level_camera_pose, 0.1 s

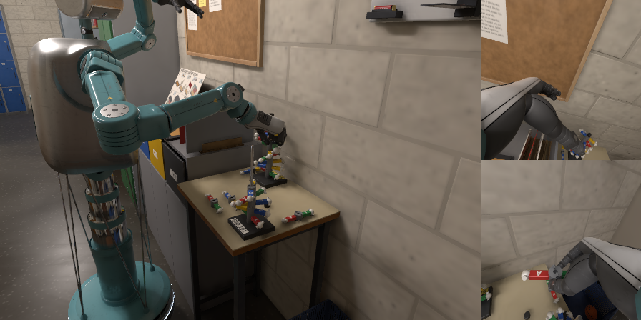R 104 310 888, 20 82 54, 94 0 -35, 13, tips 15 26 124, 15 63 126, 6 44 65. L -197 -72 1353, 65 55 -53, -61 -4 -79, 96, tips 15 12 123, 21 -106 124, 4 -106 125. Base. Camera 595, 0 38 92, 100 0 0
R526577472520582554594500465013t500500500i500500500m500500500 L451482588565555447439496421096t500500500i500500500m500500500 B500500500

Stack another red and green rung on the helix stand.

R523573468511582556598500481000t500509498i501491498m500500501 L451482588565555448439496421096
